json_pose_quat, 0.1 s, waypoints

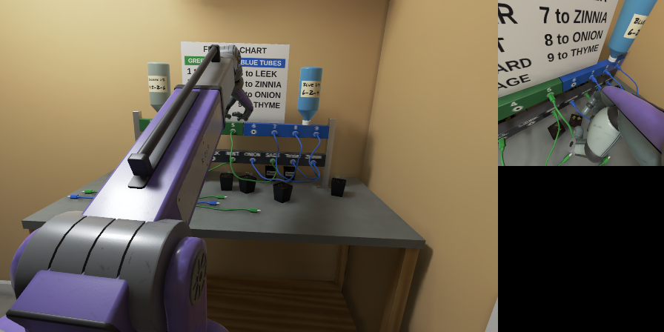R 722 217 293, 9 45 -89, 81 -55 -20, 9, tips 17 28 104, 18 68 105, 6 36 87, -9 31 78, -18 32 70. Base. Camera -114 -226 402, 88 39 -28, 42 -91 3
{"arm": {"position": [0.722, 0.217, 0.293], "rotation": [0.185, -0.868, -0.439, -0.143], "gripper": 0.009, "thumb": [0.017, 0.028, 0.104], "index": [0.018, 0.068, 0.105], "middle": [0.006, 0.036, 0.087], "ring": [-0.009, 0.031, 0.078], "little": [-0.018, 0.032, 0.070]}, "base": [0.000, 0.000, 0.000]}

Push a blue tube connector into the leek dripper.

{"arm": {"position": [0.659, 0.296, 0.285], "rotation": [0.184, -0.832, -0.505, -0.139], "thumb": [0.017, 0.029, 0.105], "ring": [-0.009, 0.031, 0.077]}, "base": [0.000, -0.001, 0.000]}
